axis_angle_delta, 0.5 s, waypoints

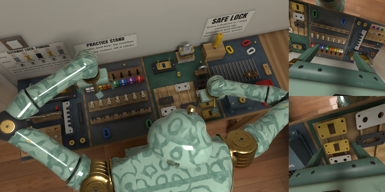R 357 -301 20, 0 -2 -100, 0 100 -2, 88. L 418 202 301, 0 -1 -100, 0 100 -1, 110. Base. Camera -12 98 1258, 35 -7 -93, -21 -98 0

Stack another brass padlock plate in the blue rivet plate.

right position: 0.0 0.0 0.0; rotation: 0.21 -0.38 0.90 0.5; gripper: 6.6
left position: 0.0 0.1 0.0; rotation: 0.86 0.49 0.17 0.7
base: 0.0 0.0 0.0
